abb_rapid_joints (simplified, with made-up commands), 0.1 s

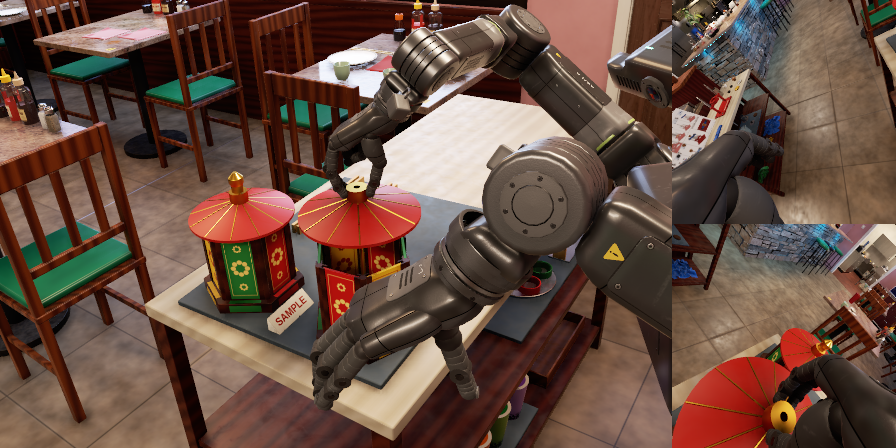R joints 140 27 -99 94 92 -86 71, 520 -83 287, 0 -1 -100, 100 -9 0, 24, tips 15 28 124, 23 66 125, 5 68 125, -10 43 56, -22 42 51. L joints 14 120 29 101 114 -79 25, 410 380 344, 0 0 -100, -100 0 0, 96, tips 15 12 123, 21 -106 124, 4 -106 125, -13 -107 122, -28 -104 102. Torso joints 193. Base. Camera 360 788 748, 19 -84 -51, -98 -18 -8
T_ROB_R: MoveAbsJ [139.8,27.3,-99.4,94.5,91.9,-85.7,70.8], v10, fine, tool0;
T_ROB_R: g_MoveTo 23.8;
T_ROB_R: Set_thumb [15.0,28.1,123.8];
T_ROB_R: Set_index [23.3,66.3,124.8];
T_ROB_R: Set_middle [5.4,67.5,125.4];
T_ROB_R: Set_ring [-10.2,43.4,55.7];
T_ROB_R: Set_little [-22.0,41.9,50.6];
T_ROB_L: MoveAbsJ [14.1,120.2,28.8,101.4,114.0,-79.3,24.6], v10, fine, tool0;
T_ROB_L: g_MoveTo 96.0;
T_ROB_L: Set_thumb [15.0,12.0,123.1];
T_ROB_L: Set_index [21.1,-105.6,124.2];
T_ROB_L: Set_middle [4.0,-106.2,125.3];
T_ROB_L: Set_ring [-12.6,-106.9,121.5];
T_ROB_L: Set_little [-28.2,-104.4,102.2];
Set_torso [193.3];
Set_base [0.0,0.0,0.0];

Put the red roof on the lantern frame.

T_ROB_R: MoveAbsJ [139.2,27.6,-99.6,95.6,91.2,-85.2,71.8], v50, fine, tool0;
T_ROB_R: g_MoveTo 9.0;
T_ROB_R: Set_thumb [15.9,53.8,114.0];
T_ROB_R: Set_index [22.0,55.7,121.2];
T_ROB_R: Set_middle [5.2,52.7,119.4];
T_ROB_R: Set_ring [-10.5,42.8,55.9];
T_ROB_R: Set_little [-21.6,41.9,50.5];
Set_base [-0.1,-0.1,0.0];
